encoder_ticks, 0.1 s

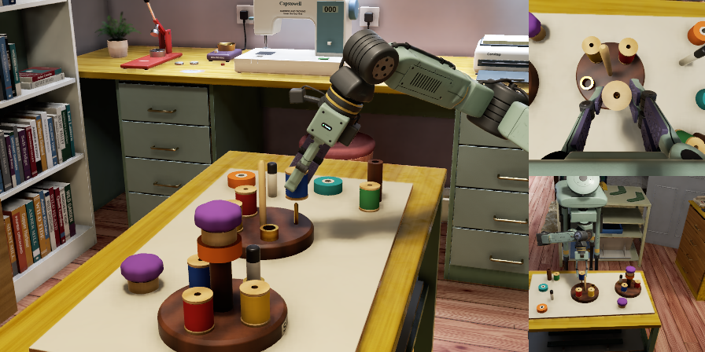R joints 67 96 -64 114 83 -93 -129, 748 -87 129, 50 -4 -87, -8 -100 0, 40. Torso joints 618. Base. Camera 562 1062 537, 20 -92 -33, -98 -20 -2
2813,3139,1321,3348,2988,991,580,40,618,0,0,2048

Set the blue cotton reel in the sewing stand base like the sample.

2814,3137,1320,3350,2985,992,581,35,618,0,0,2048
